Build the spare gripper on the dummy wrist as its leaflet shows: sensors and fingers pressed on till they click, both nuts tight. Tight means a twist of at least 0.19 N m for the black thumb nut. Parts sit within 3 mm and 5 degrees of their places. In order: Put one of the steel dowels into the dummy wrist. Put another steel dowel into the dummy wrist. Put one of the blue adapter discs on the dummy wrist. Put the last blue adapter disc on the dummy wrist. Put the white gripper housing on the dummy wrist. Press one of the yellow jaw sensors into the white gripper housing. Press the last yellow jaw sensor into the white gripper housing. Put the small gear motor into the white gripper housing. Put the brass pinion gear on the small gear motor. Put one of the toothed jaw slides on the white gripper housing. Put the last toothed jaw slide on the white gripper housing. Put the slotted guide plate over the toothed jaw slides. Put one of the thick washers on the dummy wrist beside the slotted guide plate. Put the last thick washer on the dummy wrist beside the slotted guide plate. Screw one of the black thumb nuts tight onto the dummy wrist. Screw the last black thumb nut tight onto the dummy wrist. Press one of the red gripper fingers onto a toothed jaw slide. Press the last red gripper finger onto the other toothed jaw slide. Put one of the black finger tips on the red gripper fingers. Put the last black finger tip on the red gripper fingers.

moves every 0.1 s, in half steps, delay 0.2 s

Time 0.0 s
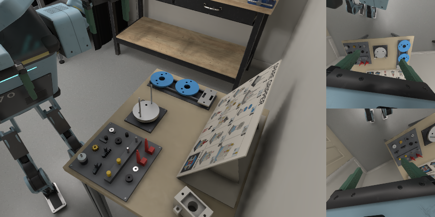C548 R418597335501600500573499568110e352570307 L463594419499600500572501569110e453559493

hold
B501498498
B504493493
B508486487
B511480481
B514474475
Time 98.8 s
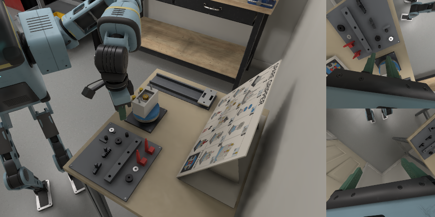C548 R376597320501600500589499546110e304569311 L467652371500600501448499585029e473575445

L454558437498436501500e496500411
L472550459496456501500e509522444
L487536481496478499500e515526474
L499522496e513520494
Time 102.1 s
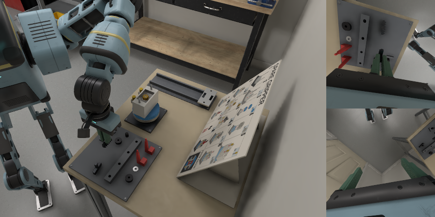C548 R376597320501600500589499546110e304570311 L460657363499600500413500549007e473574434

L554440590
L558450593502502499500
L557456591
L547468573
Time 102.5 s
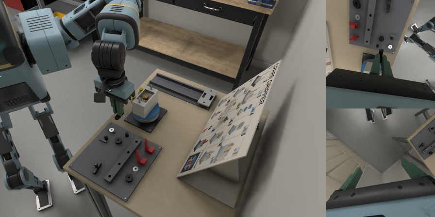C548 R376597320501600500589499546110e304570311 L471643381499600499413500549007e474583458

L532482553e510568537
L526490542
L525492538
L525492538e502544518
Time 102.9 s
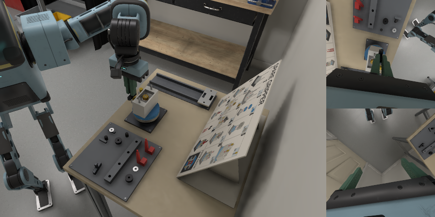C548 R376597320501600500589499546110e304570311 L479638393499600499414500550007e476599469

L522504535e490512522
L518522530502500499500e477478533
L516534529e470464537
L511534520
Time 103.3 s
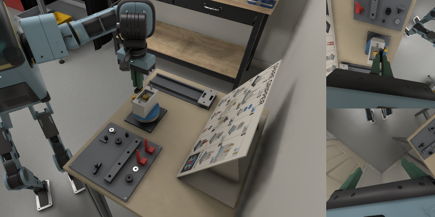C548 R376597320501600500589499546110e304570311 L484639400499600500413499550007e474603474

L505528509
L503518501
hold
hold
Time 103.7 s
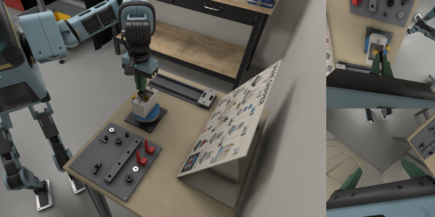C548 R376597320501600500589499546110e304570311 L485645403499600500413499550007e471600478

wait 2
L500504500
L500506500502502499500
L500508500
L500508500
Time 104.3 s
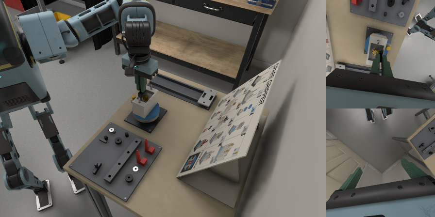C548 R376597320501600500589499546110e304570311 L485646403499600500413499550007e471600478

L498504501
L498502501
L498504501
L498506501
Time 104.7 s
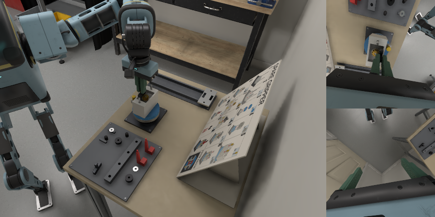C548 R376597320501600500589499546110e304570311 L485647403500600501414499551007e471600478

hold
L500502500
hold
hold
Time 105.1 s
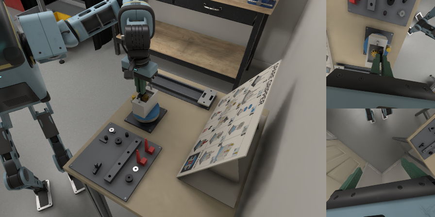C548 R376597320501600500589499546110e304570311 L485648403499600501414499551007e471599478

hold
L500506500
L500512500
L501512502
L501508502
hold
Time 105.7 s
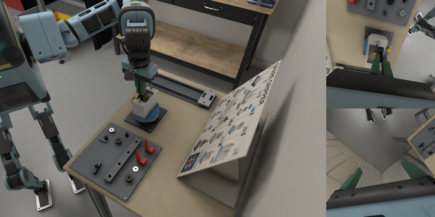C548 R376597320501600500589499546110e304570311 L485650403499600501414499551007e471599478

hold
hold
L500502500500500500510
hold
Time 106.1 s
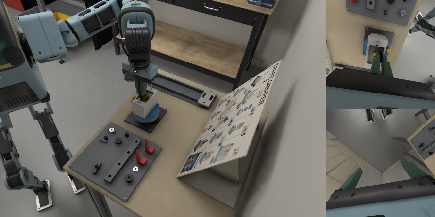C548 R376597320501600500589499546110e304570311 L485650403499600501414499551007e471599478

hold
hold
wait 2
L499484498
L499464498498500501500
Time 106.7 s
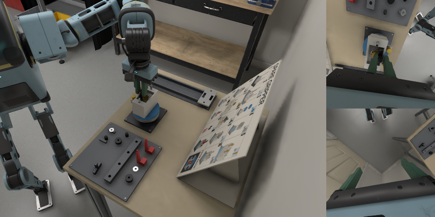C548 R376597320501600500589499546110e304570311 L485651403499600500414499551017e471599478

L498442492
L493428485
L486444475500498500500e519498467
L480472464501496502500e507464468
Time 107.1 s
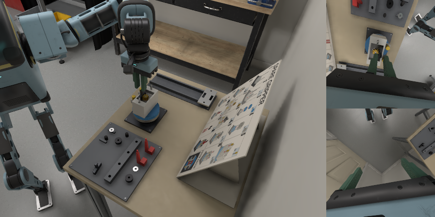C548 R376597320501600500589499546110e304570311 L484639401500600500414500551017e473601476

L475488456501496502500e495434466
L474490452500496500500e487422466
L472496446e484418457
L461516426498494501500e490426436
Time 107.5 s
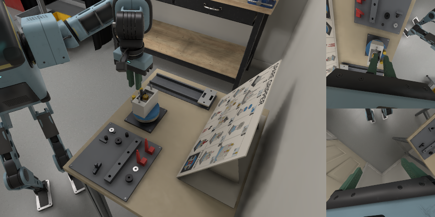C548 R376597320501600500589499546110e304570311 L479635393499600501412499548017e472589469

L451538409498492501500
L447552402498492501500
L447558402498492501500e503466392
L447560404498492501500e500476384
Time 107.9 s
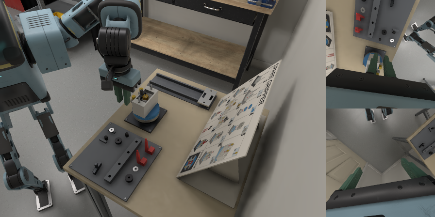C548 R376597320501600500589499546110e304570311 L470641375499600501410499544017e471574451

L447560404498492501500e495486382
L447560404498492501500e505516385
L451562407498492501500e516544396
L463558424496494499500e519554416
